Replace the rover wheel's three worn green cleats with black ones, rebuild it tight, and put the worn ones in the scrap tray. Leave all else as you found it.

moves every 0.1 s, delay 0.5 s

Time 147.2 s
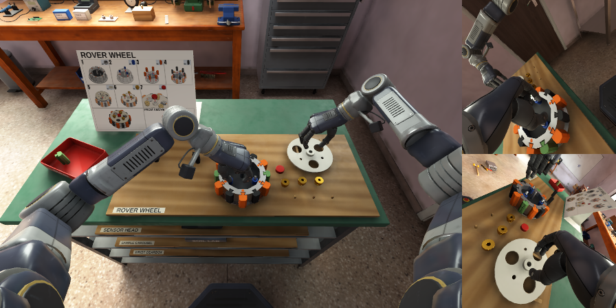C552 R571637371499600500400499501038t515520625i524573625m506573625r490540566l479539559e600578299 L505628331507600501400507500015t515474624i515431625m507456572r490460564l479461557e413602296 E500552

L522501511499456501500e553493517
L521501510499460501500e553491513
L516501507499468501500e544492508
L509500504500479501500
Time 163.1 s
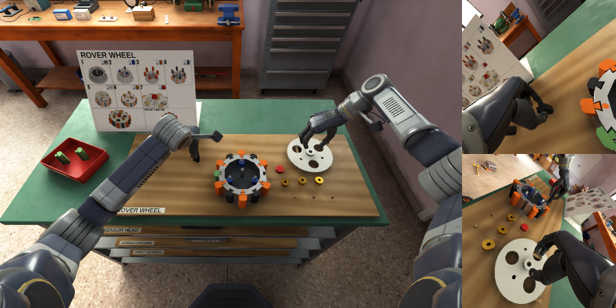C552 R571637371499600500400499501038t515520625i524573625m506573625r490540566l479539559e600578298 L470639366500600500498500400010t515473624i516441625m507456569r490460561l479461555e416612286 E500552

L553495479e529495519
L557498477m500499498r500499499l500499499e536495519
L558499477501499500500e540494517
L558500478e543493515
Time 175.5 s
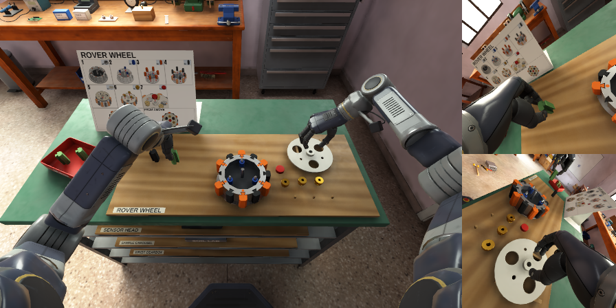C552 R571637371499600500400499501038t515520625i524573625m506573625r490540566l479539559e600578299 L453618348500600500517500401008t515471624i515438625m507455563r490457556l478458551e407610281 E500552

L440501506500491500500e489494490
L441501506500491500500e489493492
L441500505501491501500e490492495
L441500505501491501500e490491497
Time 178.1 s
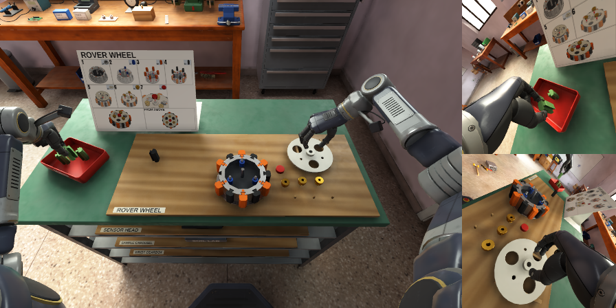C552 R571637371499600500400499501038t515520625i524573625m506573625r490540566l479539559e600578299 L370626357500600500557500418008t515471624i515438625m507455563r490457556l478458551e393606263 E500552

L501517499
L500509499t501484495i503515495
L500504499t500495499i501505499
Lt500501500i500499500
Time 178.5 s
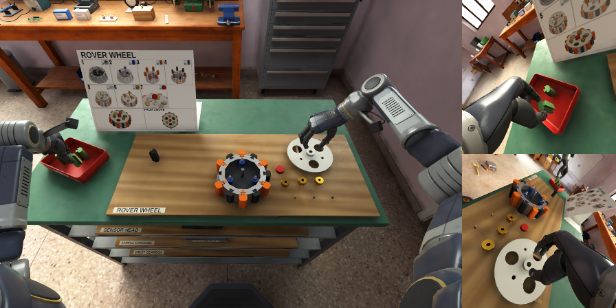C552 R571637371499600500400499501038t515520625i524573625m506573625r490540566l479539559e600578299 L368637357500600500557500418009t515471624i515438625m507455563r490457556l478458551e395609262 E500552

Lt500502500i499498500
Lt500503500i499497500
Lt500504500i500497500
Lt500506500i500493500m500500502r500502504l501501504
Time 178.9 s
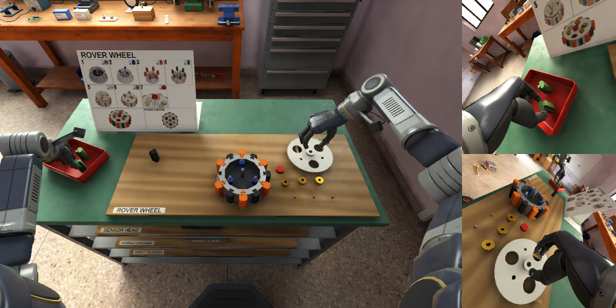C552 R571637371499600500400499501038t515520625i524573625m506573625r490540566l479539559e600578299 L368644357500600500557500418009t515471624i516438625m507455563r490457556l478458551e398612260 E500552

Lt500504500m500501507r500501504l500501503
Lm500500507r500502507l501502506
Lm499500506r500500504l500501503
L500495499m499500505r500500504l500500503
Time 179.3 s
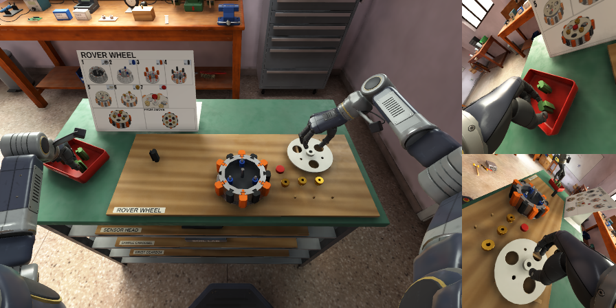C552 R571637371499600500400499501038t515520625i524573625m506573625r490540566l479539559e600578299 L368644357500600500557500418014t515474624i515435626m507455563r490457556l478458551e398612260 E500552

L500488499m500500502r500500502l500500502
L503478499m500500502r500500502
L506469500500501500500t500501500i500499500m500500502
L518472502500505500500r500500501l501500501
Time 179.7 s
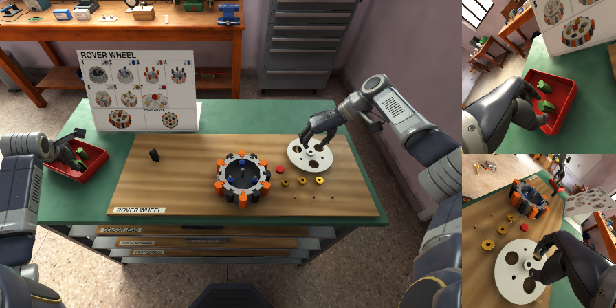C552 R571637371499600500400499501038t515520625i524573625m506573625r490540566l479539559e600578299 L368644357500600500557500418021t515478624i515428626m507456570r490459561l478460556e398612260 E500552

L534483505500510500500m500500501r500501501e497496505
L547493507500513500500
L554498508500515500500r500501501
L558501509500517499500
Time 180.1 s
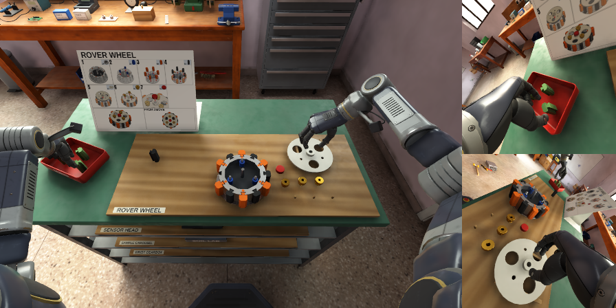C552 R571637371499600500400499501038t515520625i524573625m506573625r490540566l479539559e600578299 L369638357500600500557500418021t515479624i515428626m506456573r490459564l478460558e397611261 E500552

L558501509499517499500e506501511
L558501509500516500500e505499513
L557501509500516500500e506499515
L554501508500516500500e507499516
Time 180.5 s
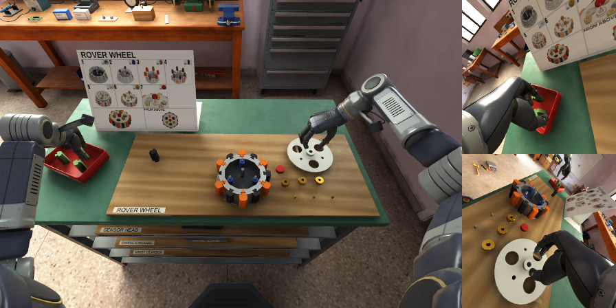C552 R571637371499600500400499501038t515520625i524573625m506573625r490540566l479539559e600578299 L385631360499600500543501410022t515479624i515427626m506456574r490460566l479460559e396610263 E500552

L549500508500514500500e507499516
L536501506500510499500e505498513
L522501503500506499500
L510499501501503500500
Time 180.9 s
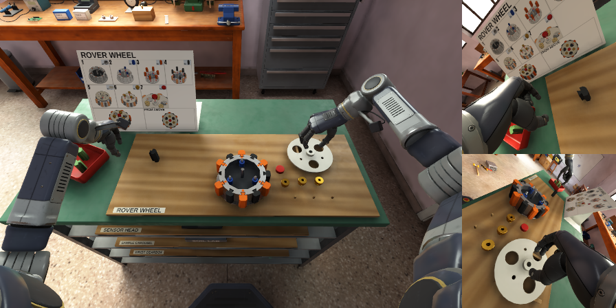C552 R571637371499600500400499501038t515520625i524573625m506573625r490540566l479539559e600578299 L411632364499600500519500402022t515479624i515427626m506456574r490460566l479460559e399611267 E500552

L504499499501502500500
hold
L500500499
hold
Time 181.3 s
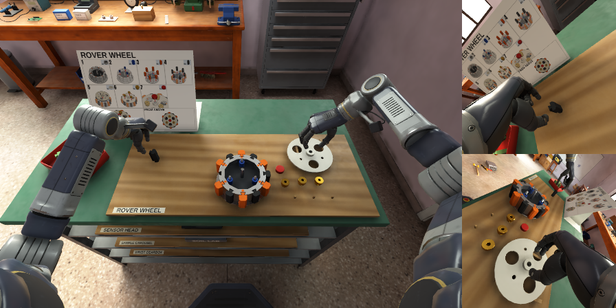C552 R571637371499600500400499501038t515520625i524573625m506573625r490540566l479539559e600578298 L430633367500600500500500400023t515479624i515427626m506456574r490460566l479460559e402611273 E500552

hold
hold
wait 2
L499499499
hold
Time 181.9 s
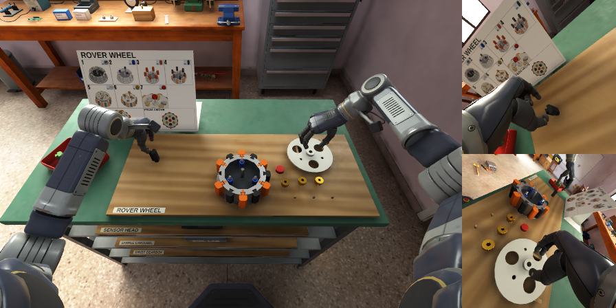C552 R571637371499600500400499501038t515520625i524573625m506573625r490540566l479539559e600578299 L432633368500600500498500400023t515479624i515427626m506456574r490460566l479460559e403611274 E500552

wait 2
L500506499t500498500i500503500
L501512499t501493499i501508499m500500499r500500499
L502516498500499500500t500497499i500504499m500500499r500499500
L502517498t500501500i500499500m500500501
L501515499t500503501m500500501
L500511499t500499501i500503501
L500506499t500496500i499505500
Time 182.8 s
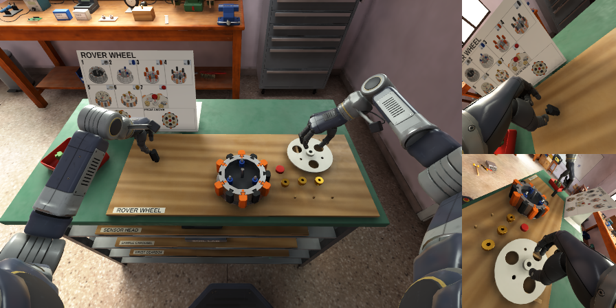C552 R571637371499600500400499501038t515520625i524573625m506573625r490540566l479539559e600578299 L431634368500600500498500400022t515479624i515427626m506456574r490460566l479460559e403611274 E500552

L500502499t500494500i500506500
Lt500495500i500507500r500501500
Lt500496500
Lt500499500i500503500
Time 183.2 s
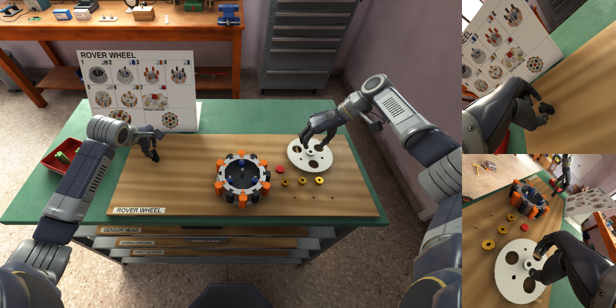C552 R571637371499600500400499501038t515520625i524573625m506573625r490540566l479539559e600578299 L432641368500600500499500400019t515477624i516429625m506456574r490459566l479460559e405614272 E500552

Lt500492498i501509497m500500499r500500499
Lt501485495i502516494m500500497r500500497l500500498
Lt502479493i504520492
Li503519493m500500497r500500497l501500497
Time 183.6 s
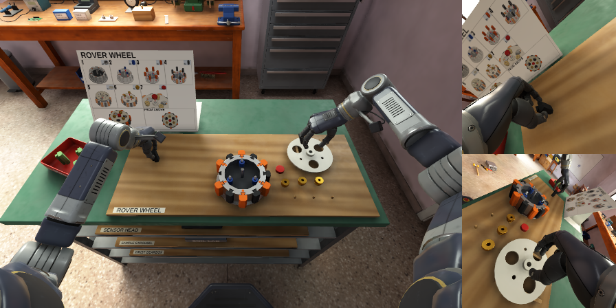C552 R571637371499600500400499501038t515520625i524573625m506573625r490540566l479539559e600578299 L432643368500600500499500400011t515473625i515435626m506456574r490459566l479460559e406615271 E500552

Lt502479493i503519493m500500497r500500497
L500498499m500500497l501499498
L500492499m500500497r500500497l500500498
L500484499
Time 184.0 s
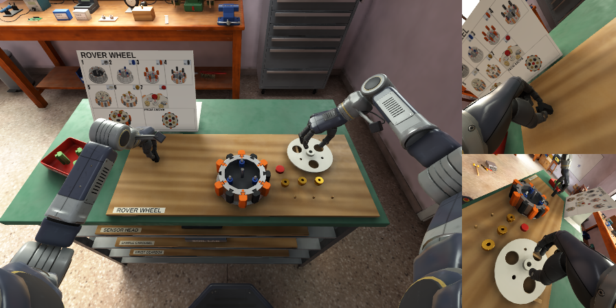C552 R571637371499600500400499501038t515520625i524573625m506573625r490540566l479539559e600578299 L432643368500600500499500400009t515472624i515438626m506456573r490460565l479460559e406615271 E500552

L500471499t502480494m500500497r500499497l500500498e490487512
L501462499500501500500
L504463497499507500500m500500497r500499498l500499498
L509470495499516500500
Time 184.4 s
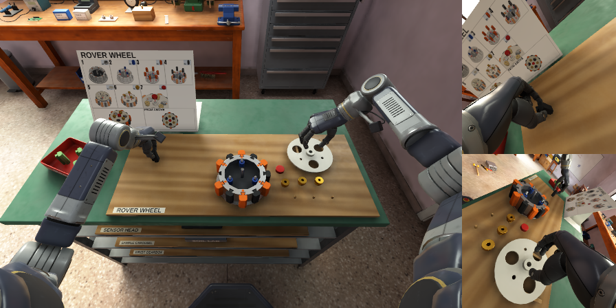C552 R571637371499600500400499501038t515520625i524573625m506573625r490540566l479539559e600578299 L432643368500600500499500400008t515471624i515438625m506456570r490460561l479460555e406615271 E500552

L517483492499529500500m500500497r500499498l500499498
L524494489498539500500
L527499487498544500500
L528500487499546500500m500499499r499498499e497486514
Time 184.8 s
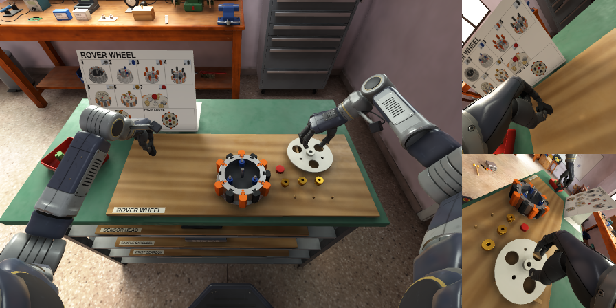C552 R571637371499600500400499501038t515520625i524573625m506573625r490540566l479539559e600578299 L432631368499600501498500400008t515471624i515438625m507456566r490460558l479460553e402610275 E500552

L528499487499546501500
L528500486499545501500
L528500486499545501500
L528500487499545502500
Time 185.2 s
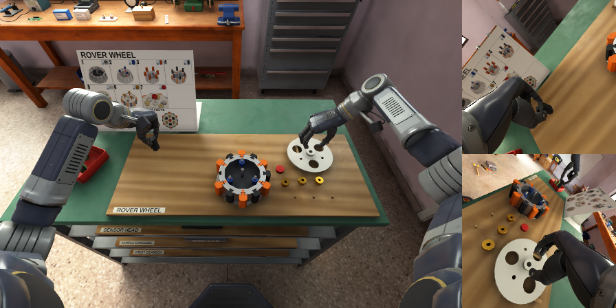C552 R571637371499600500400499501038t515520625i524573625m506573625r490540566l479539559e600578299 L440623365498600499459498409008t515471624i515438625m507456563r490459556l478459551e399605279 E500552

L528499487500545502500
L528499486500545501500e520481530
L528500486500545501500e524480530
L527500486501545501500e529482529
